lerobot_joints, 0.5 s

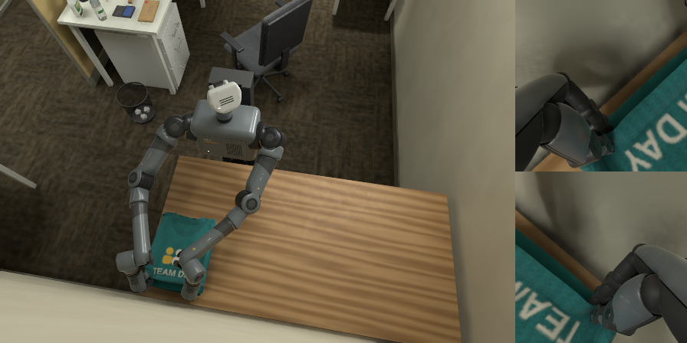R joints 55 38 -41 61 58 -70 18, 723 -244 92, -26 5 -97, 96 14 -25, 0, tips 14 38 124, 24 51 125, 6 51 126, -13 47 121. L joints 71 2 -45 37 43 -68 34, 717 -50 92, -25 -5 -97, -96 17 24, 1, tips 16 -34 124, 24 -52 125, 6 -52 126, -13 -48 121. Torso joints 605. Base. Camera 763 263 1557, -41 -7 -91, -16 99 0
{"right_j1.pos": 55.0, "right_j2.pos": 37.8, "right_j3.pos": -40.7, "right_j4.pos": 61.3, "right_j5.pos": 58.0, "right_j6.pos": -70.2, "right_j7.pos": 18.2, "right_grip.pos": 0, "right_thumb_x.pos": 14.5, "right_thumb_y.pos": 37.9, "right_thumb_z.pos": 123.8, "right_index_x.pos": 23.8, "right_index_y.pos": 50.9, "right_index_z.pos": 125.1, "right_middle_x.pos": 5.6, "right_middle_y.pos": 51.1, "right_middle_z.pos": 126.2, "right_ring_x.pos": -12.6, "right_ring_y.pos": 47.5, "right_ring_z.pos": 121.2, "left_j1.pos": 70.6, "left_j2.pos": 2.3, "left_j3.pos": -45.2, "left_j4.pos": 37.3, "left_j5.pos": 43.1, "left_j6.pos": -67.7, "left_j7.pos": 34.4, "left_grip.pos": 1, "left_thumb_x.pos": 16.1, "left_thumb_y.pos": -34.5, "left_thumb_z.pos": 123.9, "left_index_x.pos": 23.9, "left_index_y.pos": -51.8, "left_index_z.pos": 125.3, "left_middle_x.pos": 5.6, "left_middle_y.pos": -52.0, "left_middle_z.pos": 126.0, "left_ring_x.pos": -12.6, "left_ring_y.pos": -47.7, "left_ring_z.pos": 121.1, "t1.pos": 605.1, "forward.pos": 0.0, "left.pos": 0.0, "turn_left.pos": 0.0}

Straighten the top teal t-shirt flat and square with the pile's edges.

{"right_j1.pos": 56.2, "right_j2.pos": 36.9, "right_j3.pos": -41.0, "right_j4.pos": 58.6, "right_j5.pos": 58.3, "right_j6.pos": -69.5, "right_j7.pos": 16.9, "right_grip.pos": 0, "right_thumb_x.pos": 21.6, "right_thumb_y.pos": 72.5, "right_thumb_z.pos": 106.6, "right_index_x.pos": 21.9, "right_index_y.pos": 30.4, "right_index_z.pos": 115.4, "right_middle_x.pos": 5.6, "right_middle_y.pos": 37.4, "right_middle_z.pos": 119.0, "right_ring_x.pos": -13.0, "right_ring_y.pos": 47.3, "right_ring_z.pos": 121.2, "left_j1.pos": 75.5, "left_j2.pos": -1.4, "left_j3.pos": -46.0, "left_j4.pos": 26.7, "left_j5.pos": 46.4, "left_j6.pos": -64.0, "left_j7.pos": 31.0, "left_grip.pos": 0, "left_thumb_x.pos": 21.2, "left_thumb_y.pos": -70.5, "left_thumb_z.pos": 106.9, "left_index_x.pos": 22.0, "left_index_y.pos": -31.0, "left_index_z.pos": 115.1, "left_middle_x.pos": 5.6, "left_middle_y.pos": -38.6, "left_middle_z.pos": 118.7, "left_ring_x.pos": -12.2, "left_ring_y.pos": -47.2, "left_ring_z.pos": 120.8, "t1.pos": 605.1, "forward.pos": -0.1, "left.pos": 0.0, "turn_left.pos": 0.0}
